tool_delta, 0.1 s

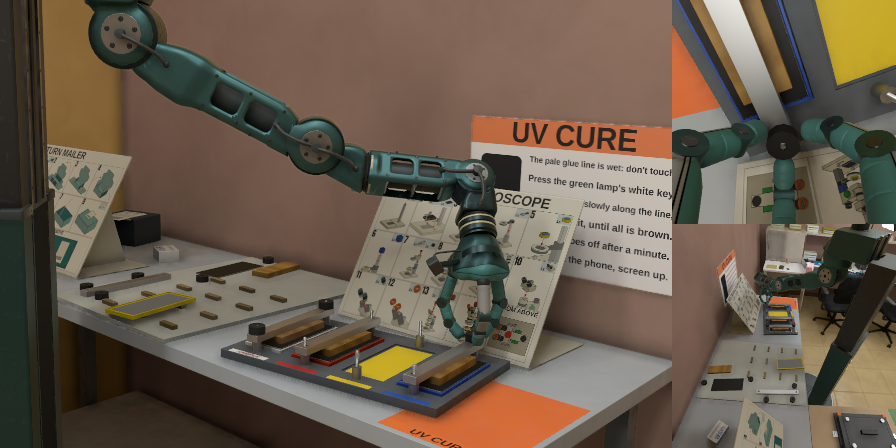R 233 407 1294, 0 100 0, -7 0 100, 30, tips 0 -24 152, 22 12 152, -19 11 150. Base. Camera 467, 0 18 98, 100 -2 0

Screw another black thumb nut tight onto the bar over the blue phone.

R500500494500500500503t500498500i502501500m497502501 B500500500
